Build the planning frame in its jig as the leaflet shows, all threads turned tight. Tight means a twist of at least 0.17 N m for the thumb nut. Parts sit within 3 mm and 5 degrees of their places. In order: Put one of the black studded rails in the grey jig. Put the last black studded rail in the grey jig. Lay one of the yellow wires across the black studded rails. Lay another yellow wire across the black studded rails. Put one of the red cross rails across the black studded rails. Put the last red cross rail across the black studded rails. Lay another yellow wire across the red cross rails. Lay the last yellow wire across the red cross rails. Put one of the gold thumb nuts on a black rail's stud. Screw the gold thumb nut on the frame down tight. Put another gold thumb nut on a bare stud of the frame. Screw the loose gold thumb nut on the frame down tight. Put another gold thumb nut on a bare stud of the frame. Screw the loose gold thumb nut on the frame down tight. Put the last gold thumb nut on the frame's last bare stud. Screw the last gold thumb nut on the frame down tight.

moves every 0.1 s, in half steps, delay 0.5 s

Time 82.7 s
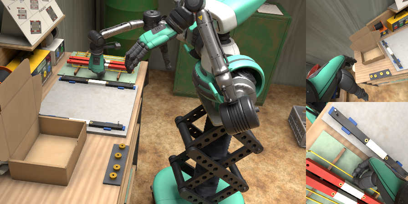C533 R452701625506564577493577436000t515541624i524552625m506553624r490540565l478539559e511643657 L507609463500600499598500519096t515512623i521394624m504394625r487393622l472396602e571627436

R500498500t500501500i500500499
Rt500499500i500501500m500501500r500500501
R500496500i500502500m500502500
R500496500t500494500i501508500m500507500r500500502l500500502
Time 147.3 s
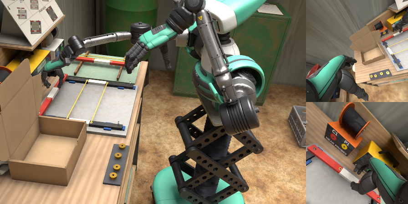C533 R407689561498600502400498499031t515524624i524570626m506570626r490540566l479539560e497645618 L507609463500600499598500519096t515512623i521394624m504394625r487393622l472396602e571627436

R538496559498464498500
R538498559500464498500
R536496559500462498500
R537496561500462498500
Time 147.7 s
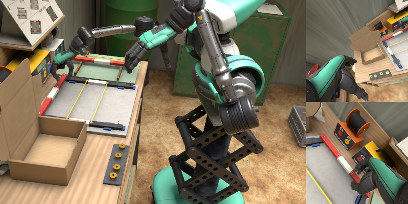C533 R415686574498600501404499473031t515524624i524570626m506570626r490540566l479539560e502645639 L507609463500600499598500519096t515512623i521394624m504394625r487393622l472396602e571627436

R535496564500464498500
R535498566500464498500
R533498568498464498500
R529500570498464498500
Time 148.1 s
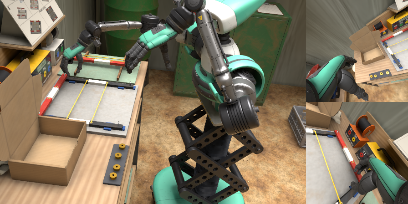C533 R424685587498600500414499448031t515524624i524570626m506570626r490540566l479539560e509646654 L507609463500600499598500519096t515512623i521394624m504394625r487393622l472396602e571627436

R527500572500464498500e526494524
R525502574502464498500
R524500576500464500500
R526504578500464498500
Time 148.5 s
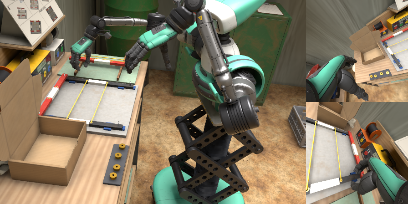C533 R431684600499600500432499427031t515524624i524570626m506570626r490540566l479539560e517647664 L507609463500600499598500519096t515512623i521394624m504394625r487393622l472396602e571627436

R524502578500464500500
R522504579500464500500
R522508577502468498500
R523516568502474498500
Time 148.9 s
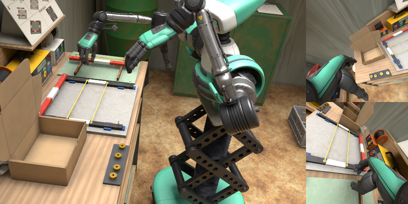C533 R437684616499600500454499411031t515524624i524570626m506570626r490540566l479539560e523647670 L507609463500600499598500519096t515512623i521394624m504394625r487393622l472396602e571627436

R522524557502482500500
R519532545
R512526529500496500500
R505512514
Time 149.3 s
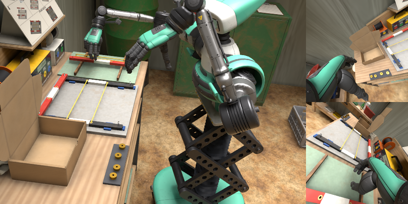C533 R443685633499600499479499402031t515524624i524570626m506570626r490540566l479539560e526647672 L507609463500600499598500519096t515512623i521394624m504394625r487393622l472396602e571627436

hold
hold
hold
hold
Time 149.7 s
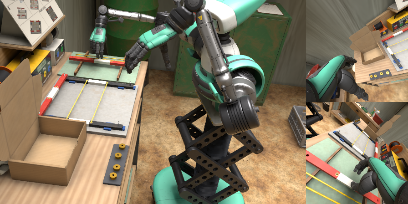C533 R447690646499600499493499400031t515524624i524570626m506570626r490540566l479539560e528648674 L507609463500600499598500519096t515512623i521394624m504394625r487393622l472396602e571627436

R502514500t500501501i500499500m500499500
R502526498502502498500t500503499i500497499m500497499
R502526498t500501500i500499500m500499500
R500520498
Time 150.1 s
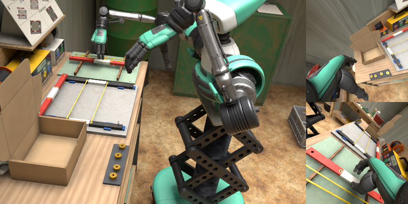C533 R448692647499600499494499400031t515524624i524570626m506570626r490540566l479539560e529649674 L507609463500600499598500519096t515512623i521394624m504394625r487393622l472396602e571627436

R500516500
R502514500
R502508500
R500502500
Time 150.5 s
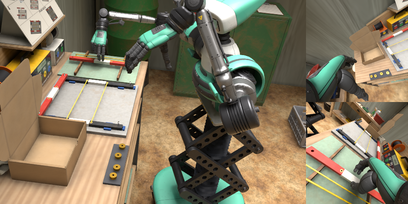C533 R448695647500600500493500400029t515525624i524569625m506569625r490540566l479539560e529649674 L507609463500600499598500519096t515512623i521394624m504394625r487393622l472396602e571627436

hold
hold
Rt500506500i498498500m498497500
hold
